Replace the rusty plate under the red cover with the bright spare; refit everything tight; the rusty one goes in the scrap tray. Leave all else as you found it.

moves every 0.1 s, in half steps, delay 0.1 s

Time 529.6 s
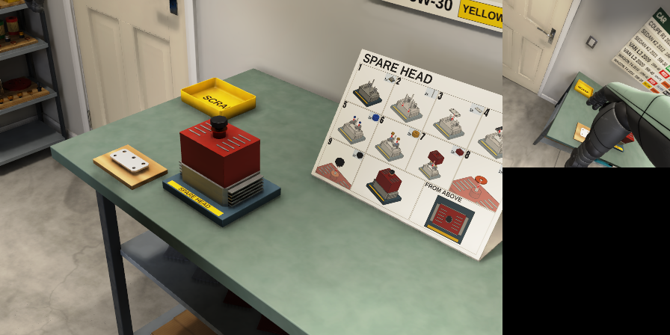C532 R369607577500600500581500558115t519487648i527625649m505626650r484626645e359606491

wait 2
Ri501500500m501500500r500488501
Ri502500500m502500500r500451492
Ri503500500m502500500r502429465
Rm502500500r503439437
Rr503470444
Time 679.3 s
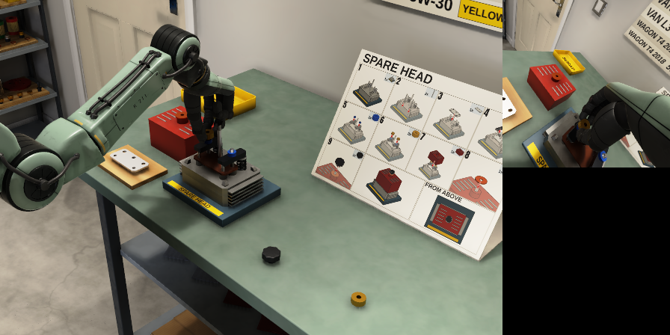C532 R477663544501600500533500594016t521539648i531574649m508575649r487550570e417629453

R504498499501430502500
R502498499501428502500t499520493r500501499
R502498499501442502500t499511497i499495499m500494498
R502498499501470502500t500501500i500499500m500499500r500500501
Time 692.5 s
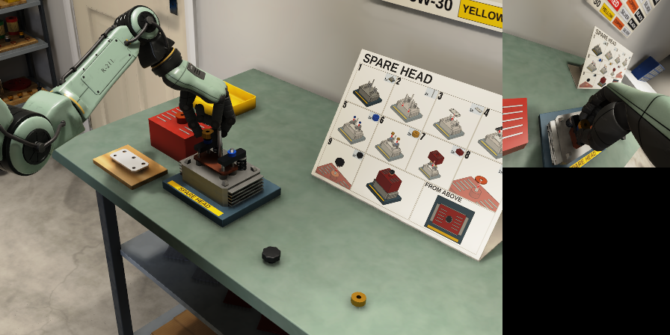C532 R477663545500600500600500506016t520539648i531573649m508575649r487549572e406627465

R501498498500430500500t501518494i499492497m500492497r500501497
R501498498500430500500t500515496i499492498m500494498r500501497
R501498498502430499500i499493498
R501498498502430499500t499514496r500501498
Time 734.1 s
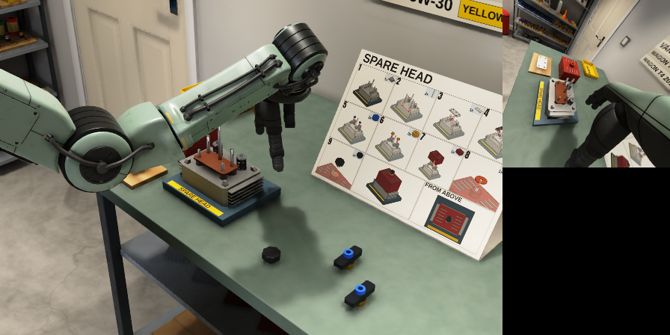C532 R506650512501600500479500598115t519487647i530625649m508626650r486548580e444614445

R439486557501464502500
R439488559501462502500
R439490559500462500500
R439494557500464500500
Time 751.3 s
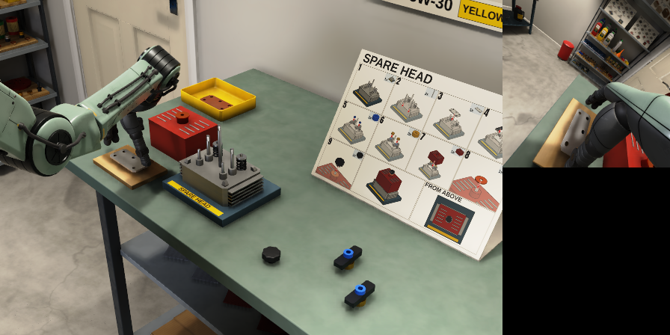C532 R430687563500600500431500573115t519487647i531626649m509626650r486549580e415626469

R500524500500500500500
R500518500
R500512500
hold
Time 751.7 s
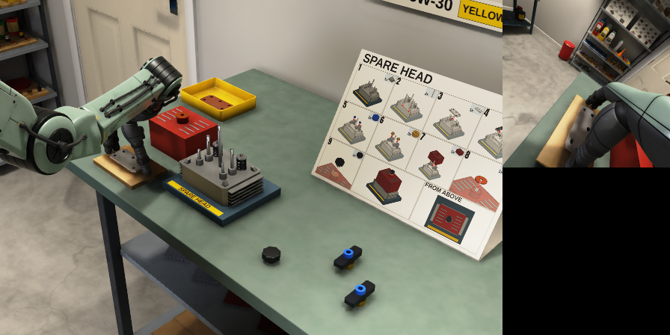C532 R430691564499600500431500573115t519487647i531626649m509626650r486549580e415626469

Rm499500500
hold
R500502500
Rt500502500i500495501m499498500
R500502500t500505501i500492501m500494500
Rt500508501i500489500m500491500
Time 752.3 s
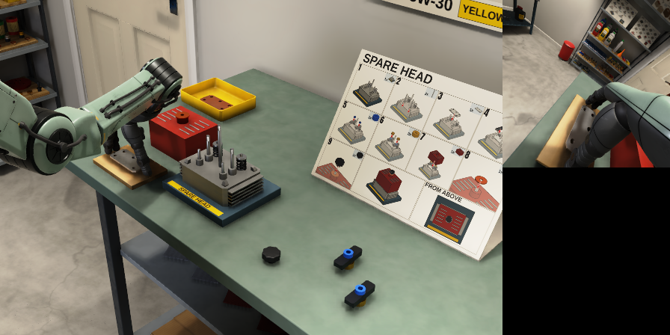C532 R430691563499600500431499573115t520488648i531622650m508626649r486549580e415626469

R500502500t500508501i500495500m500488501
Rt500506501i500496500m500493501
Rt500502500i500497500m500494500
Rt500499500i500499500m500495500
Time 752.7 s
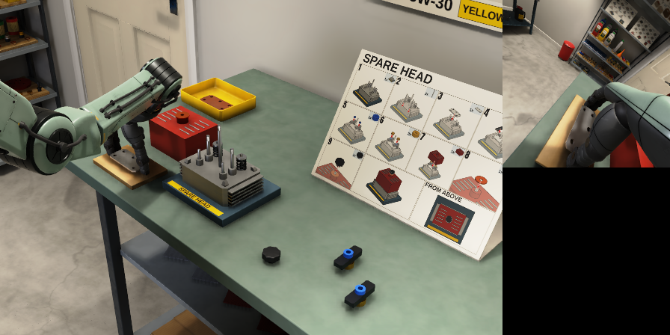C532 R430691564499600501431499573102t519496649i531614650m508619650r486549580e415626469

Rm500494500
Rt500505501i500496501m500497501
Rt500516502i500491501m500492501r500500498
Rt501526502i499486501m500488501r500500496
Rt501528501i499485501m500485500
Rt502526501i499484501r500500497
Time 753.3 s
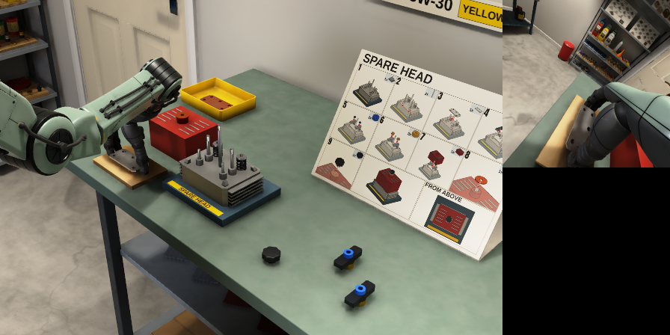C532 R430691564499600501431499573097t519499649i531614650m509615650r486549577e415626469

Ri499483501r500500497
Rt502525501r500500497
Rr500500497
Rr500501497
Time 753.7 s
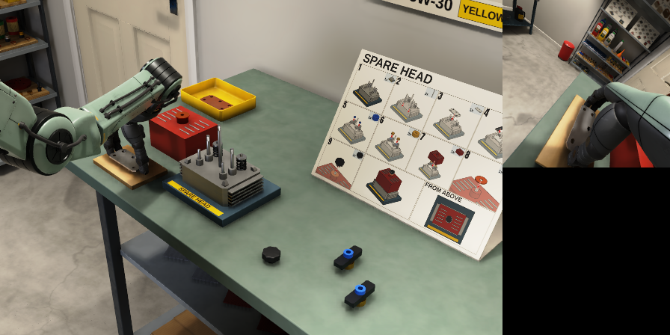C532 R430691564499600501431499573096t519499649i531614650m509615650r487549573e415626469

hold
Rr500501497
R501500498
R501484498r500501497
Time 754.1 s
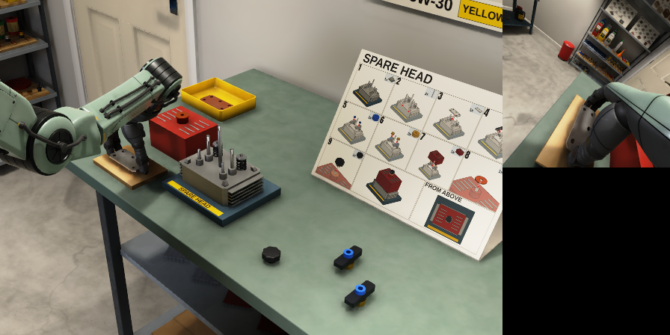C532 R430691564499600501431499573096t519499649i531614650m509615650r486550570e415626469

R502462499
R508430498
R516410492
R533406483
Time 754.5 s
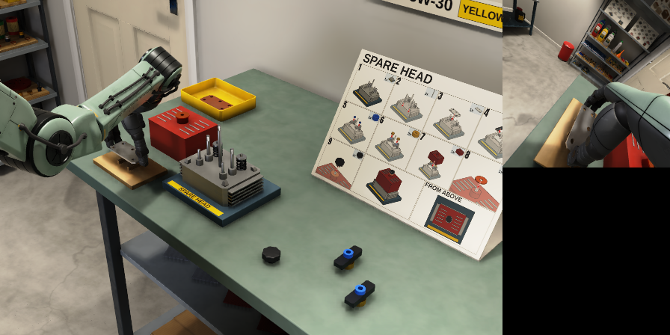C532 R431680563500600500431500573096t520499649i531613650m509614650r486551568e415626468

R547410475
R562422469
R571432463
R578442459
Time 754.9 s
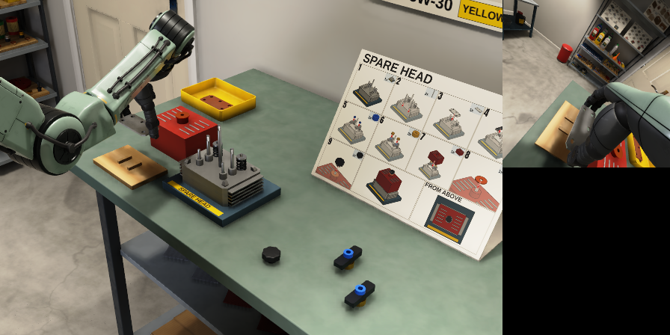C532 R442662557500600500431500573096t520499649i531613650m509614650r486551567e422624468

R583450455
R585460455
R587464454
R589470452
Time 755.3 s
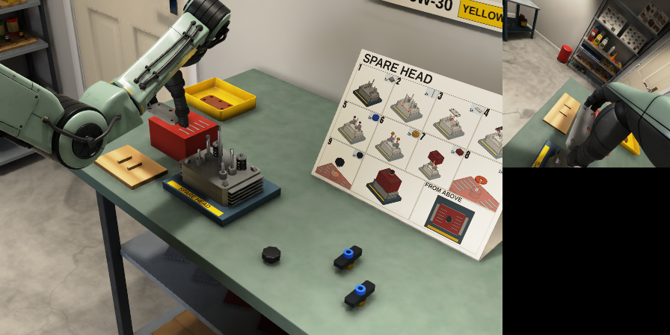C532 R460652547499600500431499573096t520499649i531613650m509614650r486551567e433619466

R587476454
R576488459
R562502467
R536518480
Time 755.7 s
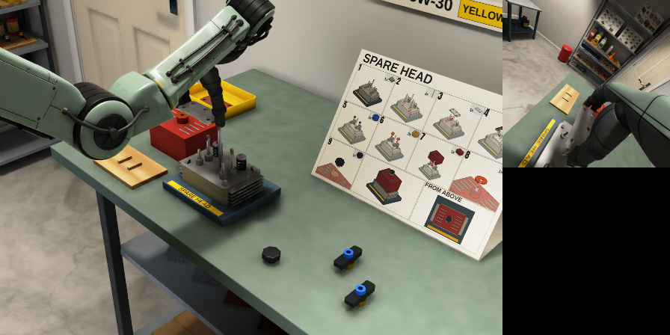C532 R478648537499600500431499573096t520499649i531613650m509614650r486551567e443613463

R514528492
R504520499
hold
hold
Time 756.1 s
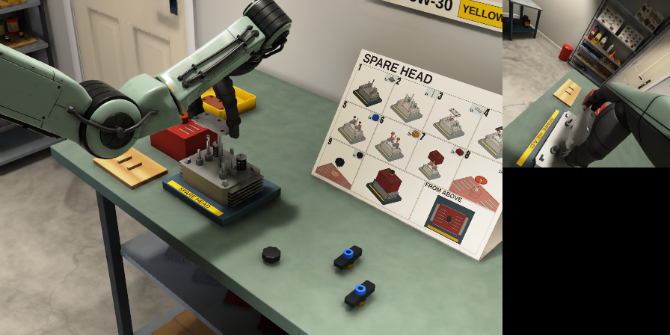C532 R482652536499600500431500573096t520499649i531613650m509614650r486551567e443613462

hold
R498502499501502498500
R496506501
R496508501500502500500
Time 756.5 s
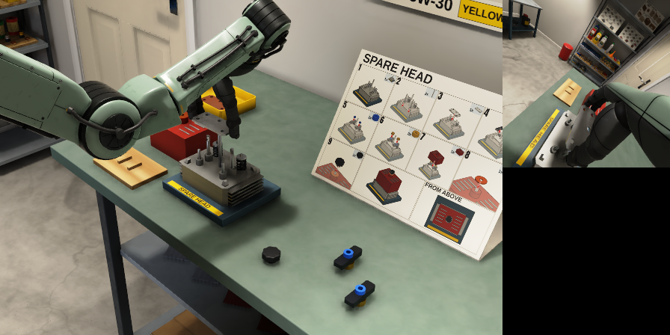C532 R482653535500600500432500573096t520499649i531613650m509614650r486551567e442615462

R500508500
R501508498
R500506500
R500502500
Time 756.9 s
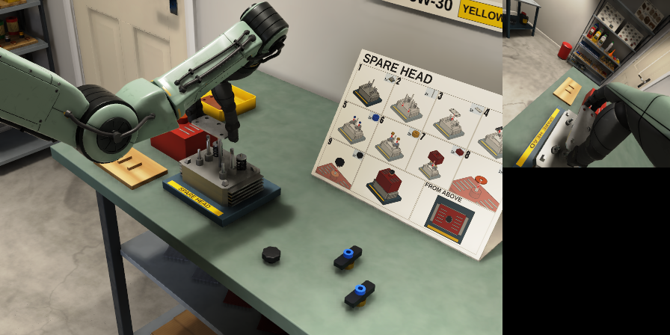C532 R482655535500600500432500574096t520499649i531613650m509614650r486551567e442615462

hold
hold
R500516500
R500536500
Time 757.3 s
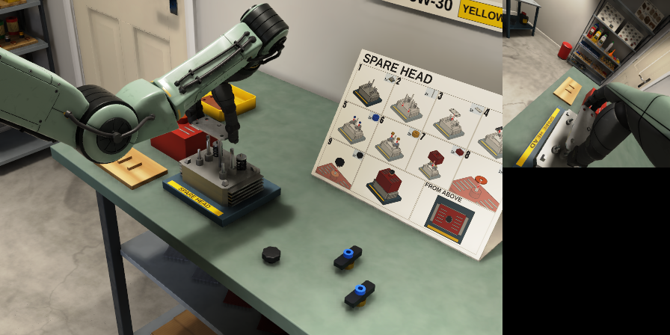C532 R482656536500600500432500574096t520499649i531613650m509614650r486551567e442615462

R500546500
R500546500
R500546500502500499500
R498544499
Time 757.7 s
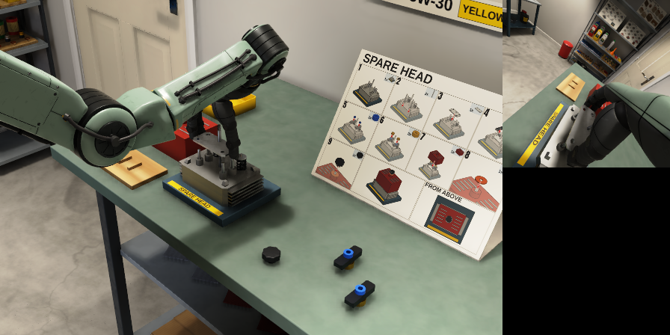C532 R482667536500600501432500574096t520498649i531613650m509614650r486551567e441616461

R498542499
R500536500
R501524502
R500512500
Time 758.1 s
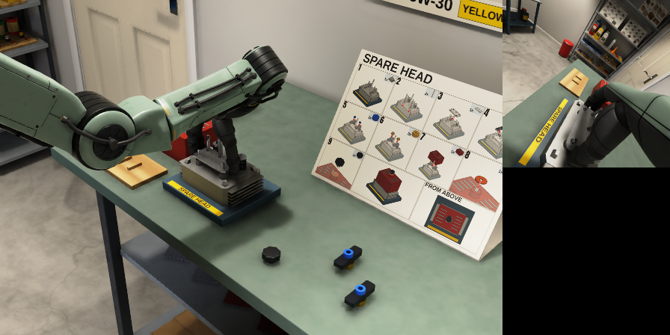C532 R481675536500600501432499574096t520498649i531613650m509614650r486551567e441617460

hold
hold
R500502500t501513501i499492501m500494500
Rt501500500i500499500m500499500
Rt500499500i500501500m500501500
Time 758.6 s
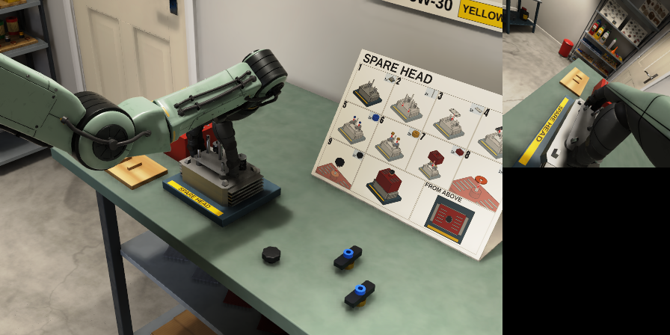C532 R481676536500600501432499574099t520496649i531614650m509615650r486551567e441617460

Ri500501500
Rt500500501i500501500m500501500
Ri500501500m500501500
Rt500496500i500505500m500506500r500500501
Rt500493498i500508500m500508500r500498506
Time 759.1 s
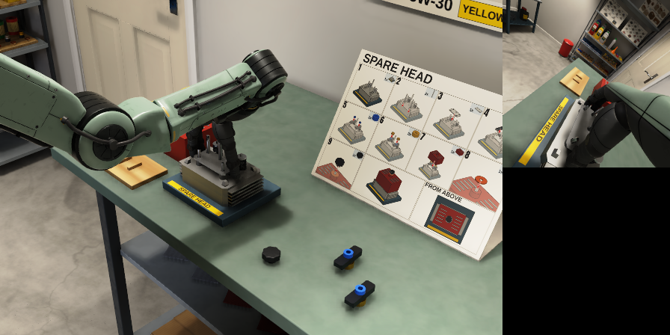C532 R481676536500600501432499574103t520495650i531617650m509617650r486551568e441617460

Ri500506500m500506500r500497508
Rt500497499i499502500r500498508
R500488500t499500500m499500500r500500506
R500470500r500500504
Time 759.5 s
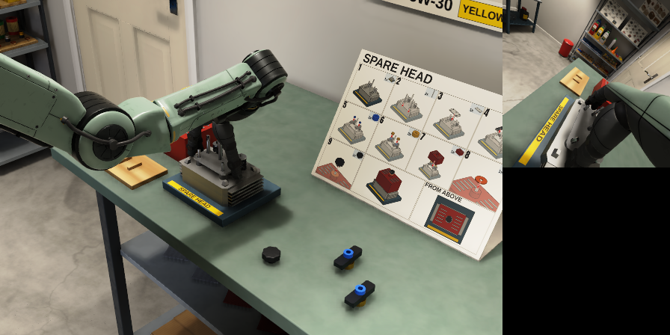C532 R481675536500600501432499574115t520489648i531623650m509623650r487548577e441617460

R500444500r500500503
R500418500
R500408500
R500416500
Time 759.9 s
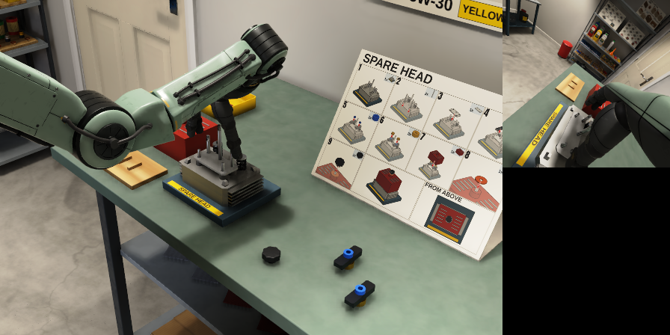C532 R482658536501600501432499574114t519490648i530623650m508623650r487548580e441616461

R505436495498504501500t500505500i500496500m500497500
R515456486498514501500t500507500i500492500m500493500
R532474471501522502500i500495500m500490500
R548486454501530502500t500505500i500495500m500495500
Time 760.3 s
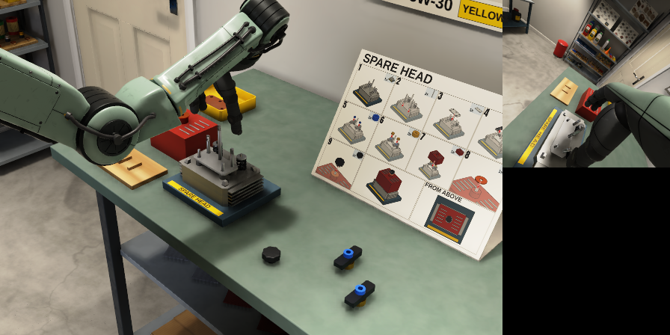C532 R485648532501600501440500580101t519496648i530616650m508617650r487548580e443616459

R560496443500534500500t500504500i500496500m500495500
R563504440498536501500t500509501m500498500r500500499
R563506442498536501500t500502500i500499500m500499500r500500501
R561510443500536500500i500499500m500499500r500500501
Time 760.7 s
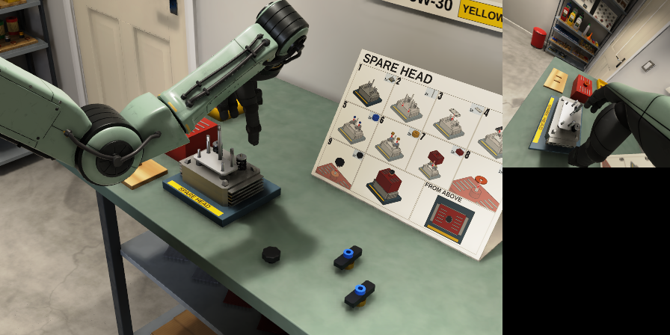C532 R499648519500600500464500593090t519503649i530612650m508612650r487548579e446619450

R561512443500536500500
R563512440499536498500
R563514440499536498500r500500499
R561516443500536500500
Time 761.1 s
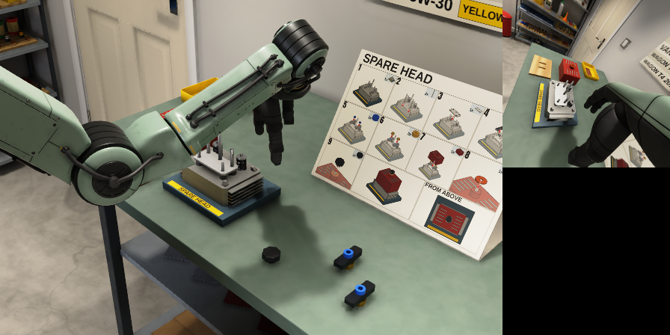C532 R513651506500600501491499600092t519501648i530611650m508612650r487548580e447622442

R561516443499536498500
R560520443498536499500
R558524446498536499500
R558528446499536498500
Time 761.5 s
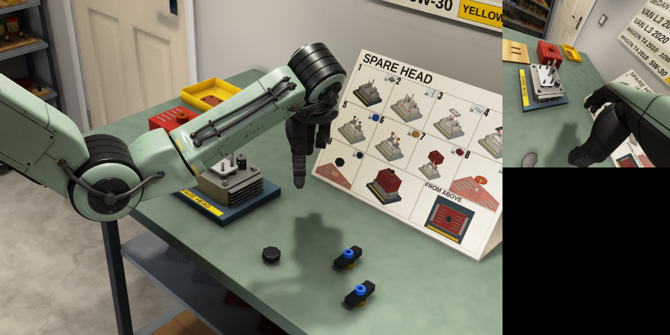C532 R526655494500600500520500598092t519501648i530611650m508612650r487548579e448623435

R556536446499536498500
R553544451499536498500
R548552454499536498500
R543560460499536498500
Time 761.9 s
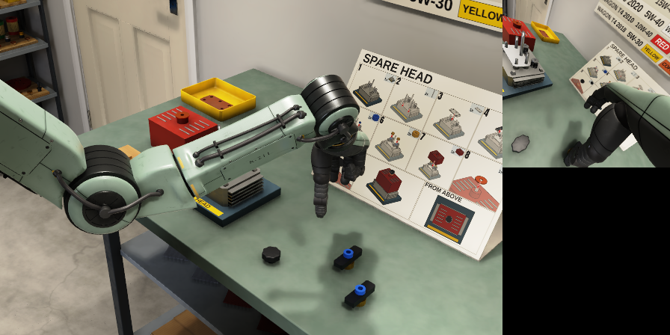C532 R538665482499600500546500589092t519501648i530611650m508612650r487548579e448625430

R533566469499534498500
R522568480499532498500
R512560489499526498500
R505548497499520498500
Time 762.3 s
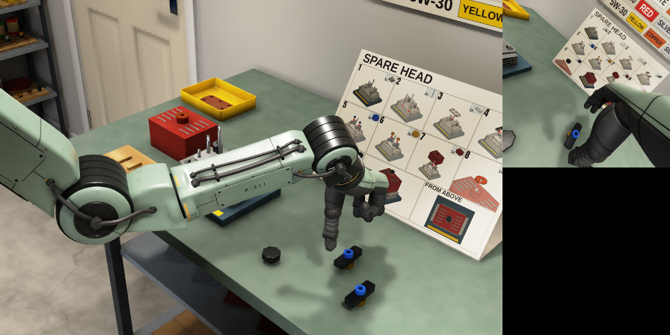C532 R544679477499600500566500575092t519501648i530611650m508612650r487548579e445627428

R501532502499514498500
R499516502
hold
hold
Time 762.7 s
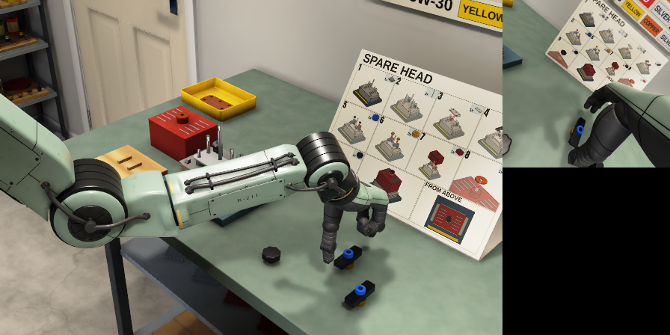C532 R544683477500600500571500571092t519501648i530611650m508612650r487548579e444628429

Ri500501500
Rt500498500i500503500m500501500r500500501
Rt500494500i499507500m500504500r500498515
Rt500490500i498509500m499509500r498512546
Rt501490499i497507500m498512500r497555563
Rt501492499m498510500r496575549
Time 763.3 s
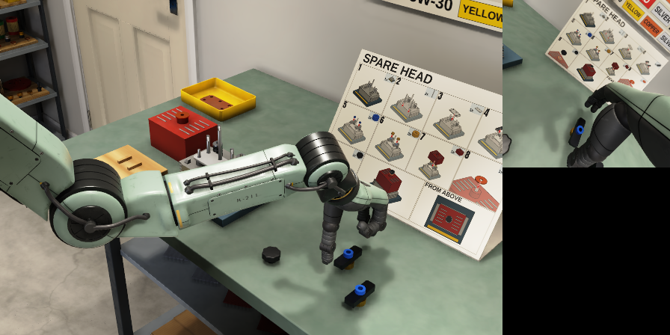C532 R544683477500600500570500571107t519492649i529620650m507618650r486550611e444628429

Ri499504499r499566520
Rm499502500r501526501
Rr501511498
Rt500502501i500496501m500498500r500501499
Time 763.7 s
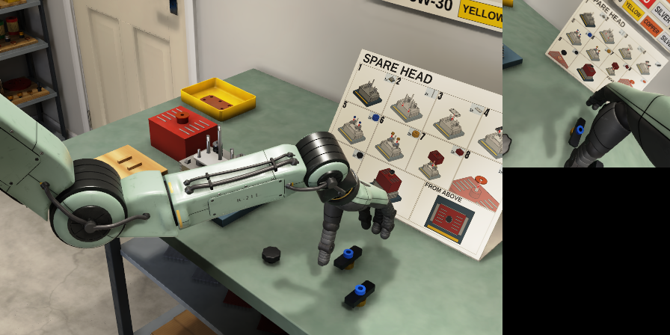C532 R544683477500600500570500571115t520487647i527625649m505626650r484621646e444628429

R501502498t500505501i500492501m500495500r500498499
R503504497t500508501i500489501m500492500r500492500
R503506497t499511501i500489500m500490500r500490500
R503506497t499510501i500489500m500489500r500490500
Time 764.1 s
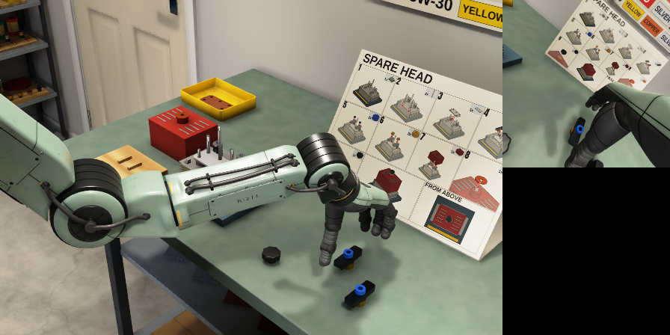C532 R545683476500600500570500571109t520490648i527617650m505621650r484619645e444628429

R503508497i500496500m500489500r500489500
R501508498t500505499i500496500m500495500r500495500
R499508498t500503498i500497500m500495500r500496500
R500508500t500506499m500496500
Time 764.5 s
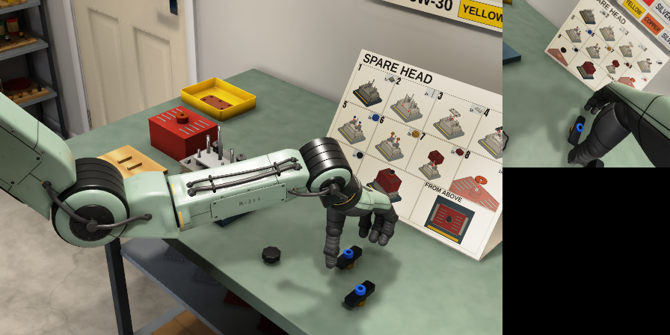C532 R545685476500600500570500571086t519502649i527607650m505608650r484607645e444628428

R500508500t500503500i500497500
R500506500t500499500i500499500m500499500
R500506500t500501500
R500504500t500508500i500497500m500498500
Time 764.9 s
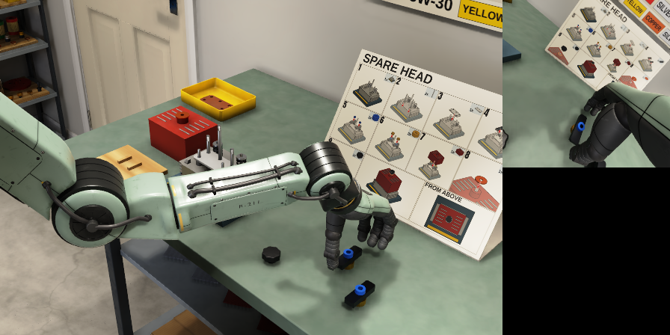C532 R545687476500600500570500571080t519505649i527604650m505605650r484606645e444628428

Rt500500499i500501500m499500500
Rt500501500i500500499m500499500
Rt500498500i500502500m500501500
hold
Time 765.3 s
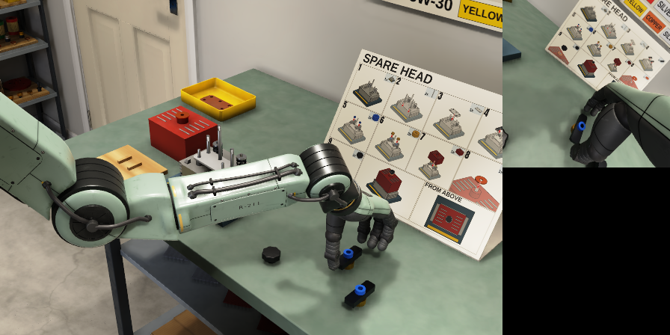C532 R545687476500600500570500571077t519508649i527604650m505604650r484606645e444628428

R498502501t500502500i500497500m500498500r500498500
R498508501t500505500i500493500m500494500r500495500
R500516500t500509500i500490500m500491500r500492500
R500516500t500505500i500495500m500495500r500495500
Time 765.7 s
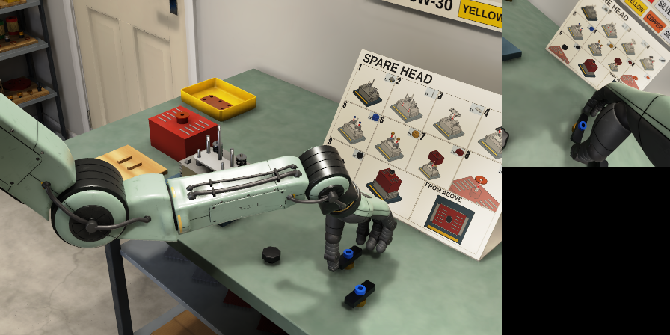C532 R545689476500600500570500571067t519512649i527598650m505599650r484601645e444628428

R500512500t500504500i500496500m500495500r500495500
R500506500i500498500m500499500r500494500
Rt501510499i500494499m500497499r500493500
Rt501517498i500491499m500497499
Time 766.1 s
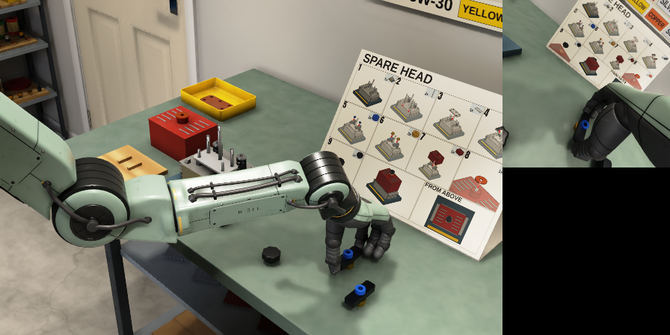C532 R545691476500600500570500571062t519515649i527596650m505595650r484594645e445628428

Rt501519498i500489499m500496499
Rt501519498i499486499m500495500
Rt502518498i499485499m500495500r500497500
Rt503516498i499485499m500497500
